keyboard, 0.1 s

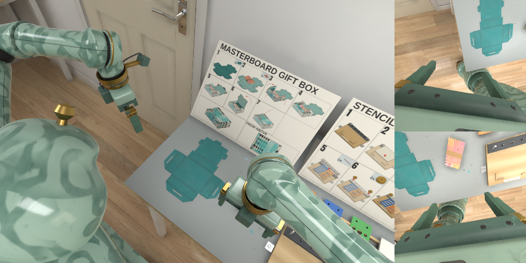R 143 568 162, 0 100 0, 80 0 -60, 110. L -155 529 427, 13 99 -1, 48 -7 -87, 110. Base. Camera 748, 5 82 58, 100 -6 0

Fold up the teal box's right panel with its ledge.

L> d16 f11 s5 e6 l2
